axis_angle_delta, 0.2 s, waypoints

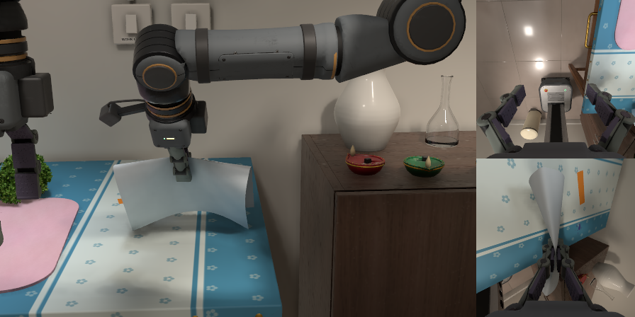R 461 -360 119, -7 -57 -82, -9 -81 57, 1. L 604 -11 181, 0 0 -100, 0 -100 0, 106. Camera 407 525 393, -3 -96 -28, -100 4 -1

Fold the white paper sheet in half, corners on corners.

right position: 0.6 0.7 -2.9; rotation: -1.00 0.05 0.06 7.7; gripper: 0.0
left position: 0.0 0.0 -0.1; rotation: -0.96 -0.16 -0.23 0.1
